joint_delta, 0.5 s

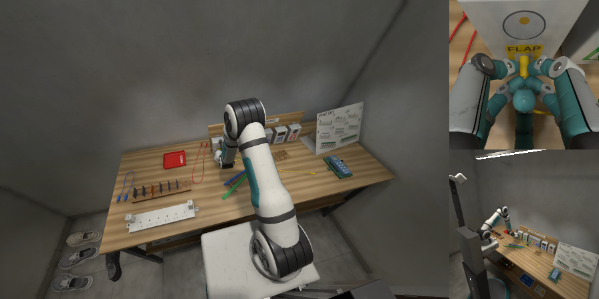R joints -5 49 117 10 -35 141, 679 34 58, 76 -3 -65, -55 -57 -61, 18, tips 0 -23 147, 19 -6 147, 6 5 143, 12 -17 94, -5 -3 143. Torso joints 784. Base. Head -14 49. Camera 19 168 878, 64 -16 -75, -24 -97 0

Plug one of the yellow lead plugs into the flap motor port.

R500500501500500500506t500500500i500500500m505508502r500500500l489497503 B500500500 E500500
